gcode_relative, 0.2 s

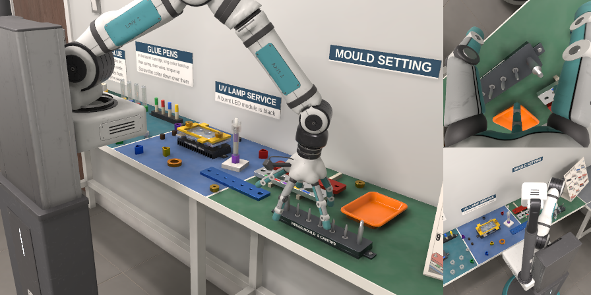R 402 -435 59, 4 14 -99, 100 1 4, 158, tips 0 -90 146, 111 -36 131, 53 72 147, -52 72 147, -111 -36 131. Base. Camera -470 -1050 633, 64 67 -37, 72 -69 1

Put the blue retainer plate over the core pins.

G91 G1 X0.4 Y0.2 Z0.8
M100 (thumb) 0.0 4.0 0.5
